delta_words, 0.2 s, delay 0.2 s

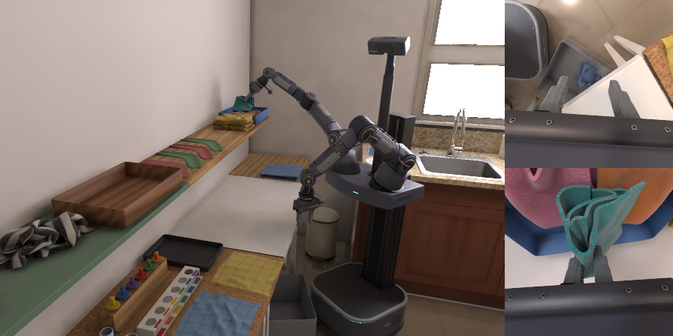R -32 371 2420, -64 76 11, -28 -9 -96, 12. L 252 799 1526, 0 100 -1, -86 0 -52, 55. Base. Camera 1670, 0 33 94, 100 -1 0

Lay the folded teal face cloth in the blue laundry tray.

R right 10 down 32 away 31 tipnear 5 tipleft 2 close 6 L right 0 B500500500
